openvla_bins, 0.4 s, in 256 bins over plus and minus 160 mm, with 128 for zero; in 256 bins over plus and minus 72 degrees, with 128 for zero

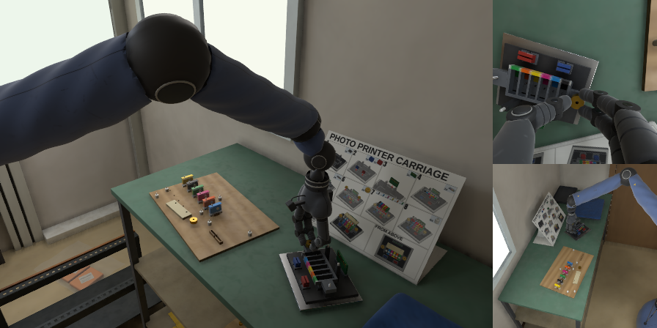R 177 212 1019, 0 88 47, -39 -43 81, 11, tips 0 -17 175, 15 16 177, -15 17 177. Base. Camera 736, -1 -88 -47

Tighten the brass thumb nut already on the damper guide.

127 127 128 128 199 165 1 128 128 128 128 128 128 128 128 128 128 128 128
